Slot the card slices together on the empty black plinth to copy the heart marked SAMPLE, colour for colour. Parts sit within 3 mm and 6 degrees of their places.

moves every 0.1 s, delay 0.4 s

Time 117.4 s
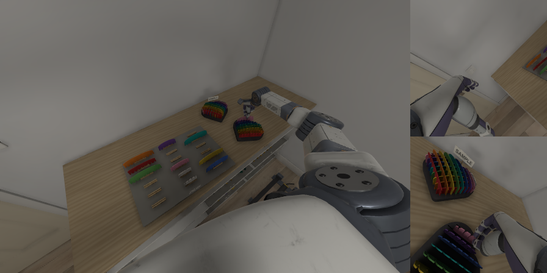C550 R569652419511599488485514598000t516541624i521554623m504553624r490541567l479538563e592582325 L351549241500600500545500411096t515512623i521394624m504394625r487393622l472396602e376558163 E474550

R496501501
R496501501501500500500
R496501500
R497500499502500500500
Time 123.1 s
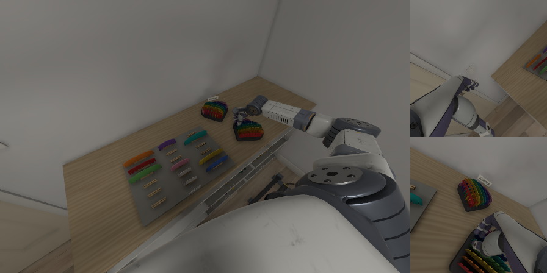C550 R545648392499600495472505596013t515538625i521566625m504566625r490541567l479538563e608578312 L351549241500600500545500411096t515512623i521394624m504394625r487393622l472396602e376558163 E474550

R461501451500493500500
R460503450500493500500
R459502449501494500500
R461502450501494500500
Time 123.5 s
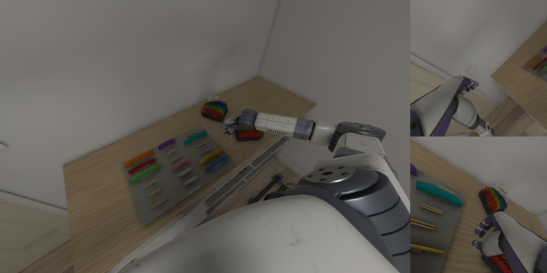C550 R528648370499600497464503593013t515538625i521566625m504566625r490541567l479538563e609580311 L351549241500600500545500411096t515512623i521394624m504394625r487393622l472396602e376558163 E474550

R461502450500494500500
R460502450500493500500
R461501450501493500500e467532500
R464501454501494500500e466530499
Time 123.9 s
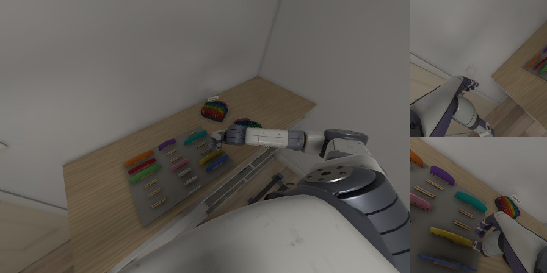C550 R508649345499600498454501589013t515538625i521566625m504566625r490541567l479538563e602591311 L351549241500600500545500411096t515512623i521394624m504394625r487393622l472396602e376558163 E474550

R468501460501495500500e467528497
R476501470500497499500e473521496
R484500479500498499500e481514497
R492501489500498500500
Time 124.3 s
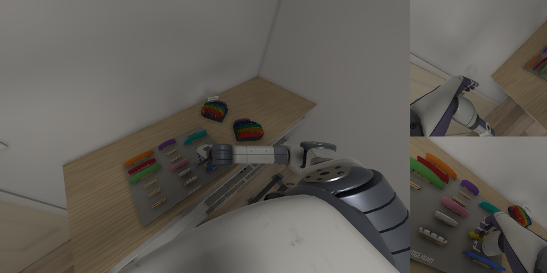C550 R494649326500600499447500585013t515538625i521566625m504566625r490541567l479538563e589605310 L351549241500600500545500411096t515512623i521394624m504394625r487393622l472396602e376558163 E474550

hold
hold
hold
R499507500
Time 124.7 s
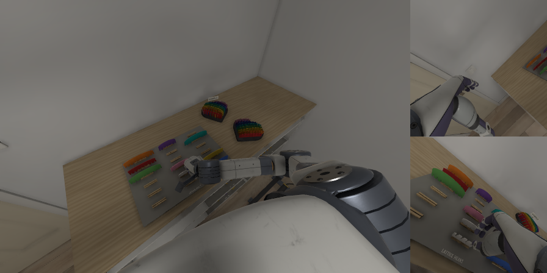C550 R484650315500600500443500582013t515538625i521566625m504566625r490541567l479538563e580612309 L351550241500600500545500411096t515512623i521394624m504394625r487393622l472396602e376558163 E474550

R499514500
R499517500
R500515500
R499512501
